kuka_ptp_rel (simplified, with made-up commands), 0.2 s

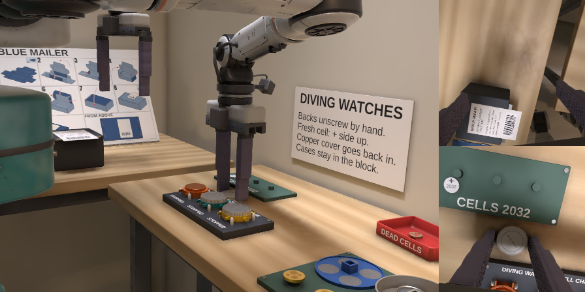R joints 90 24 -104 84 -89 76 -102, 503 -106 14, 0 0 -100, -31 -95 0, 51. L joints 101 40 -90 83 97 -98 44, 526 234 180, 0 0 -100, 0 -100 0, 128. Torso joints 347. Base. Camera -191 -619 277, 77 61 -20, 62 -78 3

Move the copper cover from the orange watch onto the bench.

R: PTP_REL {A1 0.60, A2 0.15, A3 0.32, A4 0.40, A5 0.41, A6 0.60, A7 0.15}
